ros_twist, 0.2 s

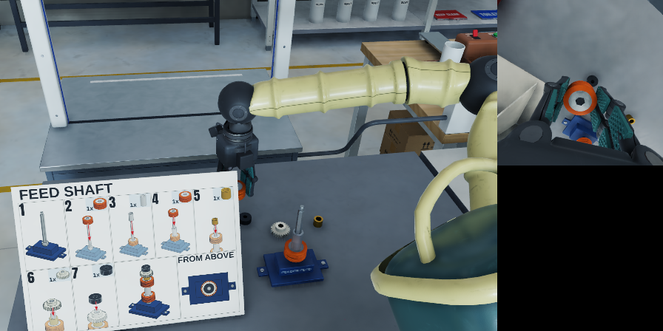R 708 -221 127, 1 0 -100, -20 -98 -1, 47. Base. Camera 42 306 850, 60 -51 -61, -62 -78 4

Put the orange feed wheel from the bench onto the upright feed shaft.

twist: {linear: {x: -0.169, y: -0.077, z: 0.151}, angular: {x: 0.01, y: -0.01, z: 0.22}}
gripper: {position: 0.038}
cmd_vel: {linear: {x: 0.000, y: 0.000}, angular: {z: 0.00}}
